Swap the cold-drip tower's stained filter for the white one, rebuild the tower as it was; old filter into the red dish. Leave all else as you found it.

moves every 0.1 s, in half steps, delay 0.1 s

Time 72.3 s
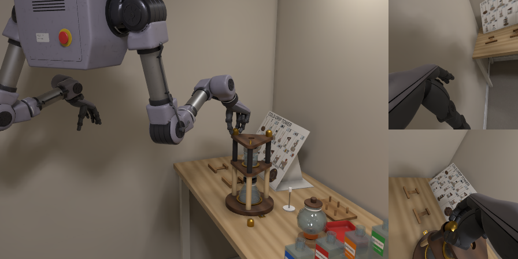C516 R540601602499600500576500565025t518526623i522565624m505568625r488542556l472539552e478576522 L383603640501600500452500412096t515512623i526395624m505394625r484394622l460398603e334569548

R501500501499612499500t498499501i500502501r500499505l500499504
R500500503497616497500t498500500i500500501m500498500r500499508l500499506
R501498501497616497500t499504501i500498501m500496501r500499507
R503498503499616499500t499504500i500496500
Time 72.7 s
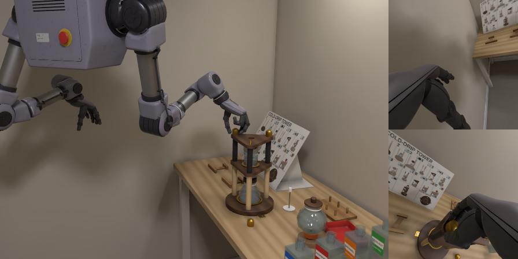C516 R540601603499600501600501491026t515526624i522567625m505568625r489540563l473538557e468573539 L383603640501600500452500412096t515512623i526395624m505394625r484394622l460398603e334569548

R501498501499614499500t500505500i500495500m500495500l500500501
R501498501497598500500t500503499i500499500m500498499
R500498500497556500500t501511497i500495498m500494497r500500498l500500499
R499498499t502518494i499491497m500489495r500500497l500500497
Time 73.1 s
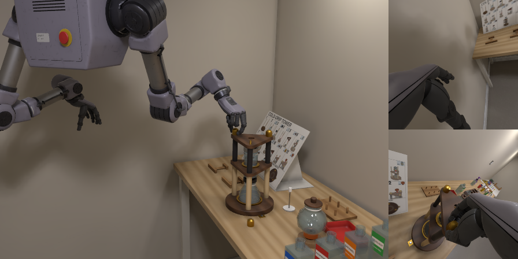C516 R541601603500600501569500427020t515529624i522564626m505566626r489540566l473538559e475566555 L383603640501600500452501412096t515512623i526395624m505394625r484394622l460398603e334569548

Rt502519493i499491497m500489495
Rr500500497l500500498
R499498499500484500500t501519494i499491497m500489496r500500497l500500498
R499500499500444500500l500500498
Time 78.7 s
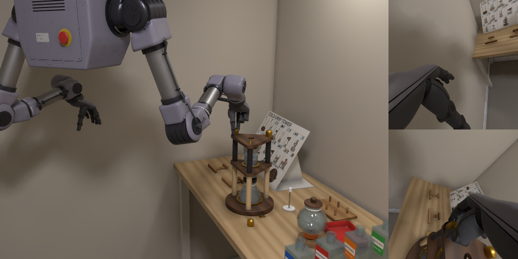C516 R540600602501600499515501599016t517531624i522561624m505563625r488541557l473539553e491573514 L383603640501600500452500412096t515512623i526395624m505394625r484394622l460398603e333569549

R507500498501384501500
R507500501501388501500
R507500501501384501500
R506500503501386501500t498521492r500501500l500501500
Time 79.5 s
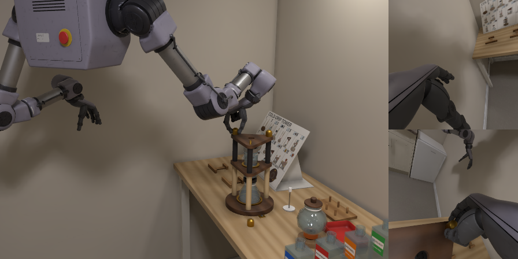C516 R540600601500600500407500536018t519531624i522563625m505564625r488542556l472540551e513559536 L383603640501600500452500412096t515512623i526395624m505394625r484394622l460398603e334569548

R500502503500594500500t499500499i500500499m500501499
R500500500500610500500t499500500i500500499m500501500
R499500501501614501500t500497500i500503500m500504500
R499500501503612500500
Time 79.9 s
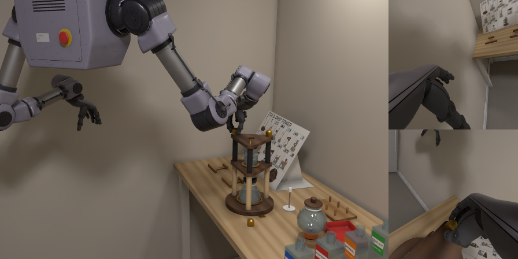C516 R540600602500600499448501585022t517528624i522565624m505565625r488542556l472539551e510564521 L383603640501600500452500412096t515512623i526395624m505394625r484394622l460398603e334569549

R497500503501614499500
R497500503501616499500t500499500r500499502l500499502
R497500503501614499500t499499500r500499505l500499504
R499500501501612499500t498499500i500501501r500500506l500499505
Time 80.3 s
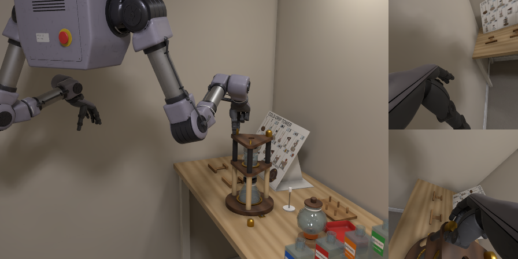C516 R540600602499600500525500597027t517526624i522568625m505569625r488541557l473539552e495572513 L383603640501600500452500412096t515512623i526395624m505394625r484394622l460398603e334569548

R499500501499614499500m500501501r500499506l500499505
R500502503499616499500r500499505l500499504
R500500503499616499500t499499500
R500500503497614497500r500500502l500500502
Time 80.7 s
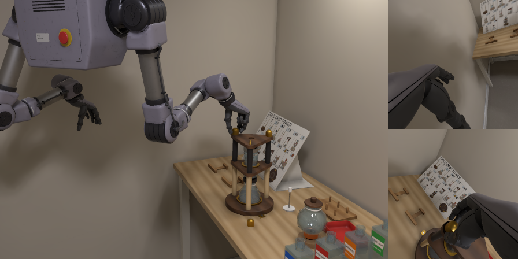C516 R540600602499600501587500549029t516525624i522569625m505570625r489540564l473537558e474576526 L383603640501600500452500412096t515512623i526395624m505394625r484394622l460398603e334569548

R501500501496614499500t500502500i500497500m500497500
R500500503497612500500t500505500i499494500m500494500r500500501
R501498501499616499500
R501498501499614499500t500504500i500495500m500495500
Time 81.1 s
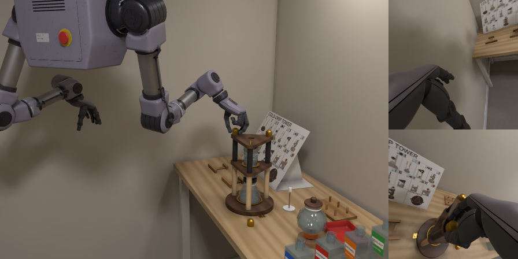C516 R540600603499600501596501471023t515528624i522565626m505566626r489540566l473537560e469572543 L383603640501600500452500412096t515512623i526395624m505394625r484394622l460398603e334569548

R503498500497596500500t500504500i500499499m500499499
R500498500497556500500t500505499i500496499m500495498r500500499l500500499
R497500500497520500500t501514496i499492498m500491496r500500497l500500498
Rt502522492i499489497m500487495l500500497
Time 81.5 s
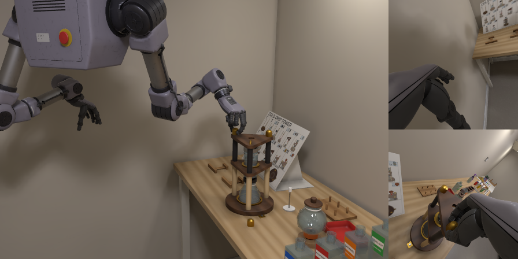C516 R541600603501600500567500425019t515530624i522563625m505566626r489540566l473537559e476565556 L383603640501600500452501412096t515512623i526395624m505394625r484394622l460398603e334569548

Ri499489496r500500497
R499500499500482503500t502520493i499489496m500487495r500500497l500500498
R497500500500440503500t501518494m500488496l500500498
R496502499499404501500t501517494i499490497r500500497l500500498
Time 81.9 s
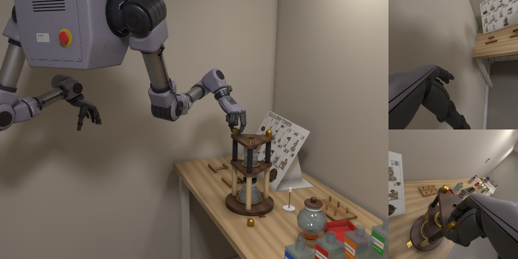C516 R541600603500600500572500431017t516531624i522561625m505565625r489540561l473537556e476565556 L383603640501600500452500412096t515512623i526395624m505394625r484394622l460398603e334569548

R496502499500388500500i499491498m500489496l500500498
R497500497500384500500t501517495r500501497l500501498
R497500497500384500500l500501498
R497502497500384500500t501517495i499492497m500490496r500501498l500501498
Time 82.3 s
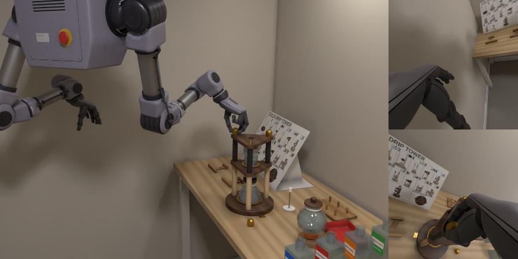C516 R540600603499600500600501501017t516530624i522561626m505564626r488541558l473538553e469572542 L383603640501600500452500412096t515512623i526395624m505394625r484394622l460398603e334569549

R498502496501384499500r500501498
R500502494501384499500t500516495i500493498m500491497l500501499
R501500496500382500500
R501500496500384500500
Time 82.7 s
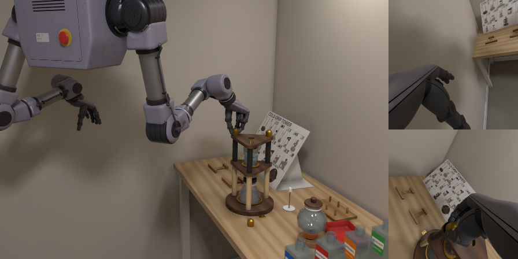C516 R540600603500600500568500573017t516530624i522560625m505563625r488542556l472539552e475576525 L383603640501600500452500412096t515512623i526395624m505394625r484394622l460398603e334569549

R504502496500386500500
R504502496501386501500
R506502497501384501500i500494498m500493497r500501500l500501499
R506502497501386501500t499516495
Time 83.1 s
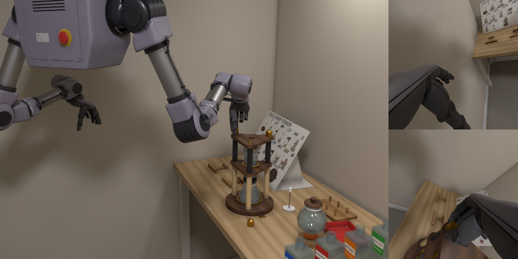C516 R539600602500600499495501600017t516529624i522560625m505563626r488542556l472539552e497571513 L383603640501600500452500412096t515512623i526395624m505394625r484394622l460398603e333569548

R507500498501384501500
R508500500501382501500t499517495
R509502503500386500500
R507500504500402500500t499510497i500495498m500495498
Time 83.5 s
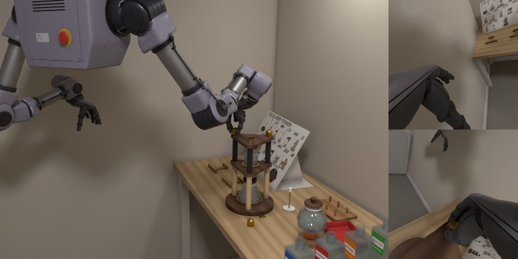C516 R540600601500600500425500566017t516530624i522561625m505564625r488543556l472540551e511563523 L383603640501600500452500412096t515512623i526395624m505394625r484394622l460398603e334569548

R504498504501442501500t500501500i500498500m500498500
R503500503501496501500t500499500i500499500m500499500
R502500504501554499500t499499500i500499500m500500499
R500500503500594497500t499499499i500499499m500501499
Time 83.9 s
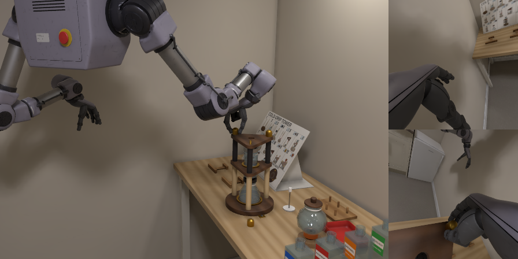C516 R540600601500600500410500544020t517528624i522564626m505564626r488543556l472540551e513560535 L383603640501600500452500412096t515512623i526395624m505394625r484394622l460398603e334569548

R500500500500612500500t499499500i500499499
R499500501503614500500t500496500i500502499m500504500
R499500501501612499500t500495500i501506499m500504500r500498504l500498503
R497500503501612499500t499497500i501506499r500499505l500499504
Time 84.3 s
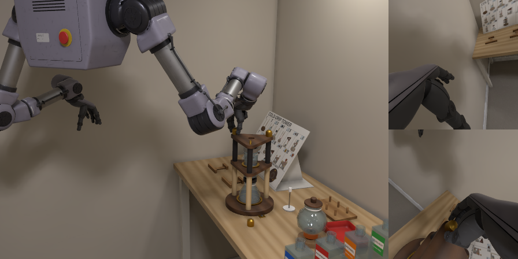C516 R540600602500600499466501594025t516526624i522565625m505567625r488543556l472540551e508566517 L383603640501600500452500412096t515512623i526395624m505394625r484394622l460398603e334569549

R500498503501612499500t499500500i500504500r500499505l500499505
R500500503501612499500i500501500r500499506l500499505
R499500501501614499500l500499504
R499500501500614497500i500499500r500499504l500499503
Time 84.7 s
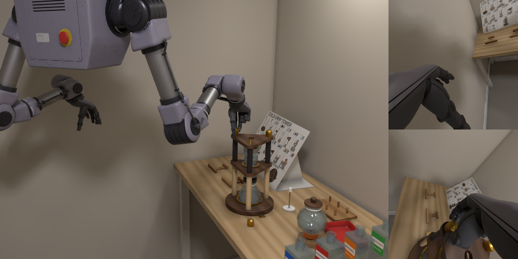C516 R540600602499600500544501590030t515524624i523570625m505569625r489540563l473538557e490574515 L383603640501600500452500412096t515512623i526395624m505394625r484394622l460398603e334569548

R499500501497614497500
R500500503497612497500
R502498504499612499500
R500500503499614499500t500502500i500499500m500498500
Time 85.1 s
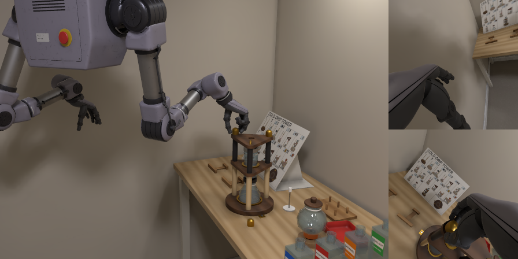C516 R540600602499600501595501531030t515524624i523569625m505569625r489540566l473538559e471575530 L383603640501600500452500412096t515512623i526395624m505394625r484394622l460398603e334569548

R500500503497614497500t500505500i500497500m500496500
R501500501497614497500m500496500
R503498503499614499500t500504500i500497500m500496500
R503498500497600500500t500504500i500497500m500501500
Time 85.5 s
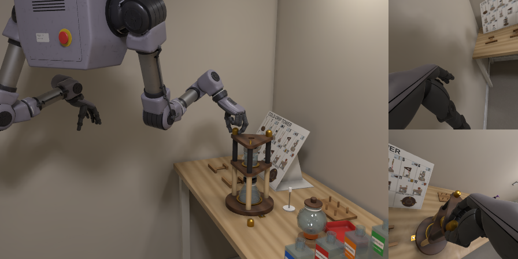C516 R541600603500600501589500454023t515528624i522567625m505566625r489540566l473538559e470570547 L383603640501600500452501412096t515512623i526395624m505394625r484394622l460398603e334569548

R501496501497558500500t500499500i500497501m500501500
R500498500499514501500i500497501
R499498499499484501500t500502499i500501500m500498499
R499496499499458501500t500510498i500498499m500495499r500500498l500500499
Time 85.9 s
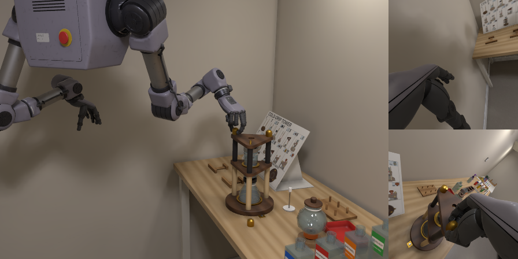C516 R541600603500600500569500427022t515528624i522564626m505568626r489540566l473538559e476565556 L383603640501600500452500412096t515512623i526395624m505394625r484394622l460398603e334569548

R497498500500426500500t501516496i500495498m500492498r500500497l500500497
R497500500500402500500t501513497m500493498r500500497
R497500497500390500500t500512496i500495498m500492497r500500497
R500500497500390500500t500514495i500495498r500500497l500500498
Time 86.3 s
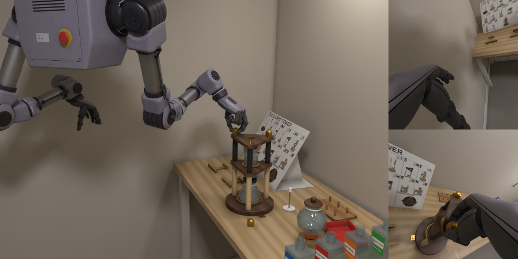C516 R540599603499600500597501474017t516532624i522563625m505566625r489540563l473538556e470570548 L383603640501600500452500412096t515512623i526395624m505394625r484394622l460398603e334569549

R500500497501392499500t500515495i500495498m500492496r500500497l500500498
R501498496501390499500m500492497r500500497l500500498
R501498496501390499500i500496499r500501497l500501498
R503498497500390500500
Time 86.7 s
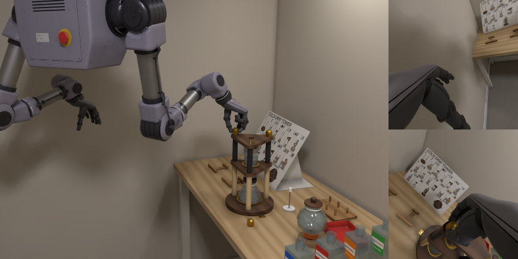C516 R540600603500600500587500549017t516532624i522562624m505565625r489540559l473538554e470575531 L383603640501600500452500412096t515512623i526395624m505394625r484394622l460398603e334569549

R504498498500390500500
R504498498501390501500t499515495r500501498l500501498
R504498498501388501500
R506500500501388501500
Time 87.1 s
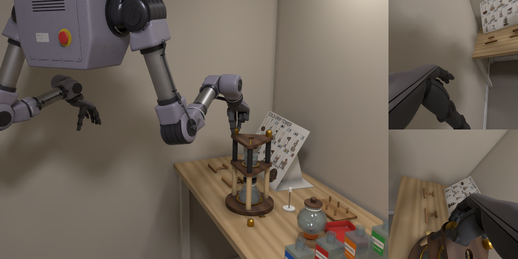C516 R539600602500600499528501596017t517532624i522562624m505565625r488541557l473539552e487574516 L383603640501600500452500412096t515512623i526395624m505394625r484394622l460398603e333569549

R506500500501390501500r500501499l500501499
R506498500501390501500
R507498501500390503500
R507498501500390503500
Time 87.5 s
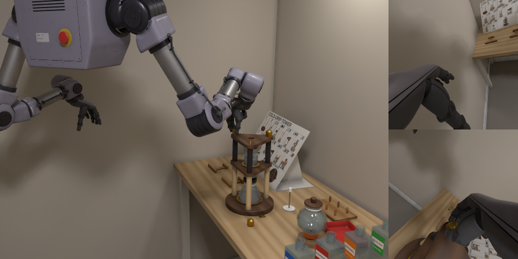C516 R540600601501600499453501588017t516531624i522562624m505564625r488542555l472540551e507566515 L383603640501600500452500412096t515512623i526395624m505394625r484394622l460398603e334569548

R506498503500392503500
R504496504501406501500
R503492506501444501500t498515495
R502488504
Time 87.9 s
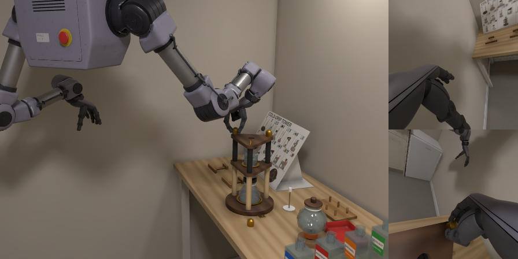C516 R541599601500600500407500538017t517532624i522563624m505565625r488543555l472540551e513560533 L383603640501600500452500412096t515512623i526395624m505394625r484394622l460398603e334569548

R500482506
R500478506
R502484504
R500490503
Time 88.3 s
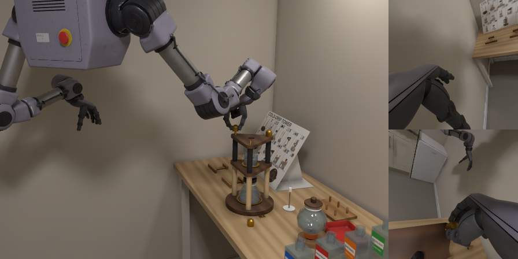C516 R541596602500600501406500535017t514533623i522563624m505566625r488543555l472540551e513559536 L383603640501600500452500412096t515512623i526395624m505394625r484394622l460398603e334569548

hold
R500498500m500490496
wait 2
R500496500499506501500
R500492500499514501500
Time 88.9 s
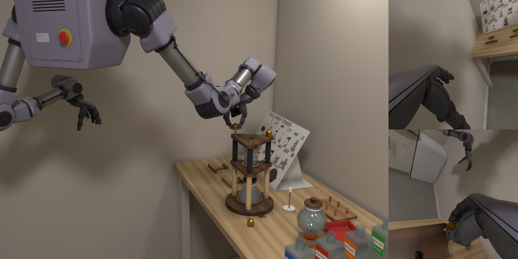C516 R541595602500600501406500535017t514533623i522563624m505566625r488543555l472540551e514558536 L383603640501600500452500412096t515512623i526395624m505394625r484394622l460398603e334569548

R499488499500524500500t502514496
R496488493500532497500
R484492471498530490500
R466502446495526485500
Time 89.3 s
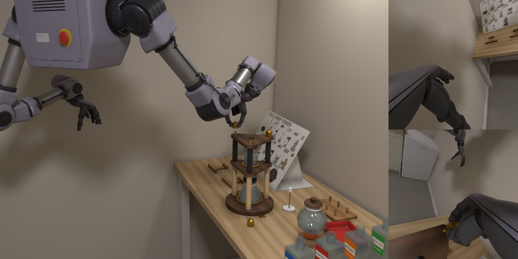C516 R540593601500600500413501549017t514533624i522563624m505566625r488543555l472540551e514560531 L383603640501600500452500412096t515512623i526395624m505394625r484394622l460398603e334569548

R453526425498526479500
R451550421501526479500
R458568419502526480500
R471576426502528486500
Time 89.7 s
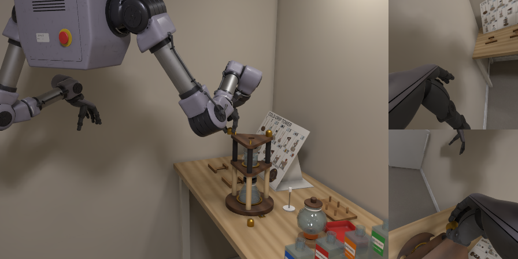C516 R532598588514599497425513565017t514533624i522563624m505566625r488543555l472540551e507566508 L383603640501600500452500412096t515512623i526395624m505394625r484394622l460398603e334569549

R483584431503530491500
R490590435503532497500
R497598436503534503500
R507596440503534506500t503514495i500497499m500489495
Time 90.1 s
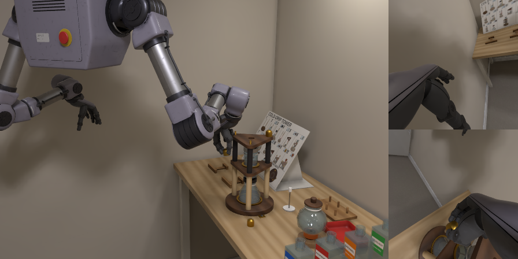C516 R528615573520598495442516580017t514533624i522563624m505566625r488543555l472540551e497567487 L383603640501600500452500412096t515512623i526395624m505394625r484394622l460398603e334569549

R514596444506536508500
R515600446506536511500
R517600450507534513500
R520600453507534513500
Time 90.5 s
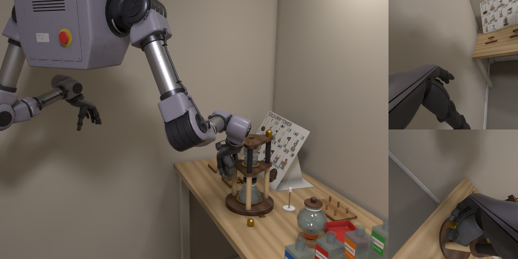C516 R530636561512599493463511592016t516533623i522563624m505566625r488543555l472540551e493564477 L383603640501600500452500412096t515512623i526395624m505394625r484394622l460398603e334569548

R520604453510536512500t500514496i500496499
R519598460510534510500
R513582474507528507500
R509566484504522504500
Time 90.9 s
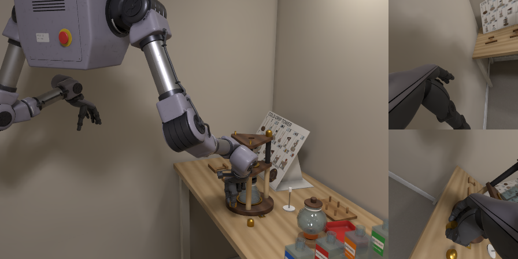C516 R533657552502600498486502599017t516533624i522563624m505566625r488543555l472540551e492565478 L383603640501600500452500412096t515512623i526395624m505394625r484394622l460398603e334569548

R504548496501516501500
R501538499500514500500
R499532501500512500500
R499530501500510500500t500511497i500497500m500492497
